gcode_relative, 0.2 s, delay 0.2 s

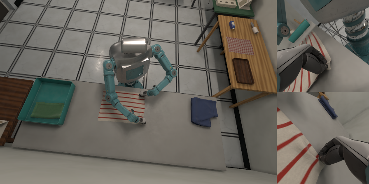R 607 -126 814, 7 -3 -100, 50 87 1, 0, tips 15 46 121, 21 55 124, 4 56 123. L 344 13 814, 0 0 -100, 50 87 0, 0, tips 16 -41 122, 21 -55 124, 4 -56 124. Base. Camera 772 -326 2195, -33 21 -92, 41 91 6

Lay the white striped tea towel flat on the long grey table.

T1 G91 G1 X-0.6 Y0.2 Z6.9 A0.0 B0.0 C0.0 S11.0
T1 M100 (thumb) 0.0 -1.6 0.0
T1 M100 (index) 0.0 1.8 0.2
T1 M100 (middle) 0.0 0.9 -0.2
T2 G91 G1 X0.3 Y-0.2 Z5.7 A0.0 B0.0 C0.0 S1.3
T2 M100 (thumb) -1.4 11.7 3.2
T2 M100 (index) 0.2 -7.8 2.3
T2 M100 (middle) -0.1 -5.1 2.2
